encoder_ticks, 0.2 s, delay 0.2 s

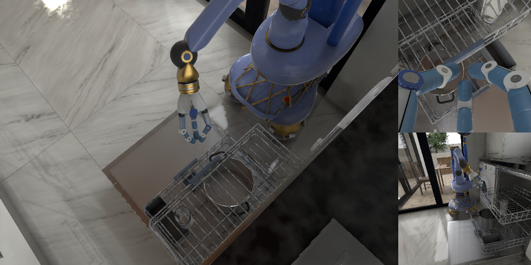R joints 3 32 5 82 41 49 41, 668 137 747, 35 53 -77, 52 -80 -32, 13, tips 0 -15 147, 12 7 146, -12 7 146. Torso joints 215. Camera 879 436 1574, -25 -34 -91, -74 67 -5
2081,2413,2101,2986,2515,2605,2510,13,0,-15,147,12,7,146,-12,7,146,215

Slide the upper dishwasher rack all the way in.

2082,2409,2103,2981,2509,2610,2518,13,0,-15,147,12,7,146,-13,7,146,173
